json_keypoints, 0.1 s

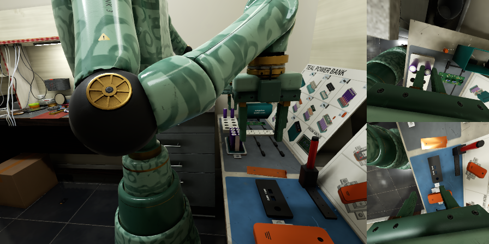R 315 -289 176, 0 0 -100, 99 -13 0, 57. L 395 290 70, 1 0 -100, 99 -13 1, 17. Base. Camera 173 -648 338, -3 94 -33, 100 1 -6
{"right": {"points": [314.6, -288.7, 295.6, 276.9, -283.6, 175.4, 353.4, -293.9, 175.7]}, "left": {"points": [394.2, 289.5, 189.7, 413.3, 287.4, 69.8, 376.6, 292.2, 69.6]}, "base": [0.0, 0.0, 0.000]}

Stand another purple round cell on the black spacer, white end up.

{"right": {"points": [314.4, -288.8, 295.6, 276.8, -283.7, 175.4, 353.3, -293.9, 175.8]}, "left": {"points": [393.0, 287.8, 206.3, 407.2, 286.4, 86.4, 380.4, 289.9, 86.2]}, "base": [-0.1, 0.0, 0.000]}
